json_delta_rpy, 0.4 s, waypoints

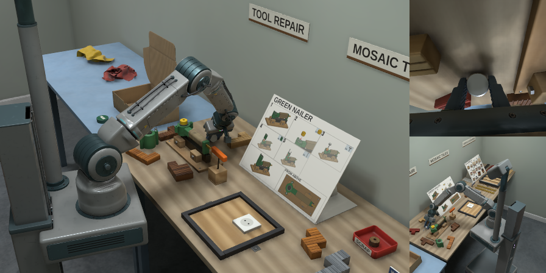R 557 435 20, -6 57 -82, -100 -10 0, 34. Base. Camera -5 -1241 980, 26 84 -48, 95 -30 0

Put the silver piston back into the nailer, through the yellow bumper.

{"arm": {"position": {"x": -0.2, "y": -0.7, "z": 23.8}, "rotation": {"roll": -0.2, "pitch": -0.5, "yaw": 0.5}, "grip": 0.22}}
